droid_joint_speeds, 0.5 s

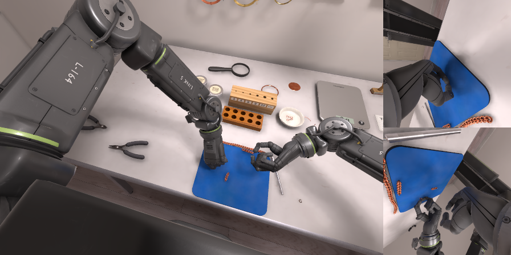R joints 56 54 -82 101 -43 66 -21, 385 -77 842, 13 97 -19, -91 4 -41, 1, tips 14 30 90, 15 50 92, 5 36 62, -8 34 56, -18 33 50. L joints 100 10 -144 97 -22 33 18, 382 1 748, 21 -45 -87, 98 5 21, 0, tips 14 -31 91, 16 -45 92, 6 -38 53, -9 -36 47, -19 -35 43. Torso joints 668. Camera 121 19 1325, 52 15 -84, 28 -96 0

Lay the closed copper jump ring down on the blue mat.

[0.00, 0.00, 0.00, 0.00, 0.00, 0.00, 0.00, 0.99, 0.000, 0.000, 0.000, 0.000, 0.000, 0.000, 0.000, 0.000, 0.000, 0.000, 0.000, 0.000, 0.000, 0.000, 0.000, 0.00, 0.00, 0.00, 0.00, 0.00, 0.00, 0.00, 0.88, 0.000, 0.009, 0.000, -0.003, -0.015, -0.001, -0.002, 0.001, 0.014, 0.000, 0.005, 0.014, 0.001, 0.003, 0.011, 0.000]
